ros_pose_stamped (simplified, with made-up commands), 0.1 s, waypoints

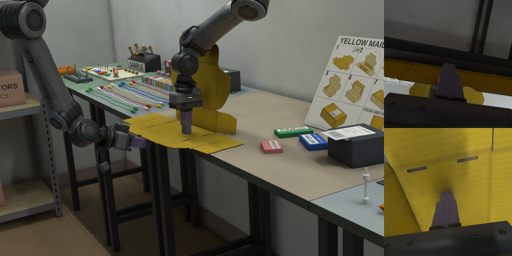R 262 92 835, -6 1 -100, -97 23 6, 0. L 130 136 819, 91 -22 -36, 23 97 0, 0. Base. Camera -969 -1136 1327, 69 67 -27, 68 -73 -7
right_pose: {position: {x: 0.2617, y: 0.0917, z: 0.8349}, orientation: {x: 0.621, y: -0.784, z: -0.022, w: 0.020}}
right_gripper: {position: 0.0000}
left_pose: {position: {x: 0.1304, y: 0.1361, z: 0.8188}, orientation: {x: 0.098, y: 0.819, z: -0.065, w: 0.561}}
left_gripper: {position: 0.0000}
base: {forward: 0.0000, left: 0.0000, turn_left: 0.000}

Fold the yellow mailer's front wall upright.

right_pose: {position: {x: 0.2617, y: 0.0916, z: 0.8290}, orientation: {x: 0.618, y: -0.785, z: -0.024, w: 0.018}}
right_gripper: {position: 0.0020}
left_pose: {position: {x: 0.1366, y: 0.1300, z: 0.8497}, orientation: {x: 0.098, y: 0.823, z: -0.065, w: 0.556}}
left_gripper: {position: 0.0001}
base: {forward: 0.0000, left: -0.0003, turn_left: 0.000}
